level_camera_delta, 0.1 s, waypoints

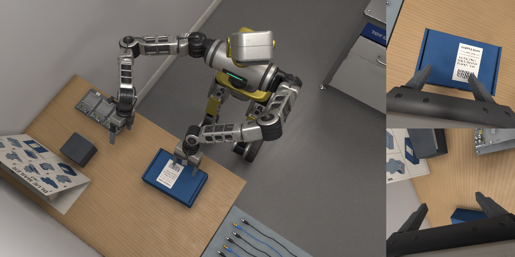R -354 1435 569, -25 86 -44, 44 50 75, 110. L -78 1475 426, -22 90 -37, -86 0 51, 85. Base. Camera 1615, -3 92 38, 100 3 0

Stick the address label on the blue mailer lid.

R501500499500500500501 L583473460501500500525 B500500500
